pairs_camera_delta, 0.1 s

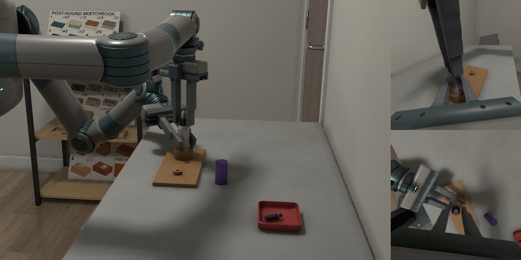R -32 -28 1430, 0 95 30, 80 19 -58, 35. L -26 32 1437, 46 58 -68, -87 15 -46, 30. Base. Camera 1312, 0 -95 -31

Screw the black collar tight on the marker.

R: position x=+0 y=+0 z=+1 rotation rx=+0.1 ry=-32.9 rz=-10.5 | L: position x=+0 y=+2 z=+1 rotation rx=+0.2 ry=+0.0 rz=+0.2 grip=-30 | base forward=+0 left=+0 turn_left=+0.0
